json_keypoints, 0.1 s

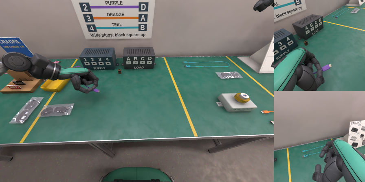R 550 -335 325, 26 34 -90, 78 -62 0, 11, tips 17 29 106, 17 65 107, 6 43 74, -10 40 66, -21 39 60. L 467 184 71, -23 -40 -89, -87 49 0, 0, tips 18 -40 107, 19 -50 108, 7 -45 63, -10 -43 56, -22 -41 51. Base. Head 0 35. Camera 192 0 388, 65 0 -76, 0 -100 0
{"right": {"points": [518.4, -375.3, 433.5, 538.0, -325.4, 325.0, 562.0, -344.6, 324.8], "thumb": [17.1, 28.7, 106.3], "index": [17.5, 65.3, 107.5], "middle": [6.2, 43.5, 74.4], "ring": [-10.1, 40.3, 66.3], "little": [-21.3, 39.4, 59.9]}, "left": {"points": [494.7, 232.1, 177.2, 458.4, 188.5, 71.0, 475.9, 178.8, 70.9], "thumb": [18.0, -39.7, 106.5], "index": [19.4, -49.9, 107.9], "middle": [6.5, -44.8, 62.8], "ring": [-10.0, -43.0, 55.9], "little": [-21.7, -41.4, 50.8]}, "base": [0.0, 0.0, 0.000], "head": [-0.001, 0.618]}

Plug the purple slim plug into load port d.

{"right": {"points": [518.8, -375.3, 433.4, 538.3, -325.5, 324.9, 562.3, -344.8, 324.8], "thumb": [17.1, 28.1, 106.3], "index": [17.3, 65.1, 107.8], "middle": [6.2, 43.5, 74.1], "ring": [-10.1, 40.3, 66.4], "little": [-20.7, 39.4, 59.3]}, "left": {"points": [481.5, 219.7, 180.7, 445.3, 175.4, 74.6, 463.5, 165.7, 74.5], "thumb": [20.1, -58.0, 93.5], "index": [23.4, -32.2, 93.9], "middle": [6.5, -44.6, 62.6], "ring": [-10.1, -43.3, 55.8], "little": [-21.3, -41.4, 50.7]}}
